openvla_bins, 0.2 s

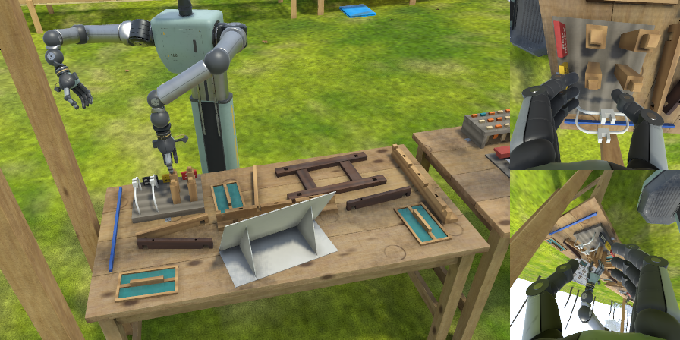R -786 -297 1968, 46 88 14, 33 -31 89, 49, tips 0 -34 145, 23 33 146, 0 33 146, -23 33 146. L -367 -21 1896, 7 81 58, 17 56 -81, 50, tips 0 35 145, 23 -33 147, 0 -33 147, -23 -33 147. Base. Camera 1251, -6 -81 -59

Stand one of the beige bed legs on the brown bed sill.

128 128 128 128 128 128 100 128 128 128 128 128 128 128 128 128 128 128 128 130 136 135 128 127 128 101 128 128 128 128 128 128 128 128 128 128 128 128 128 128 128
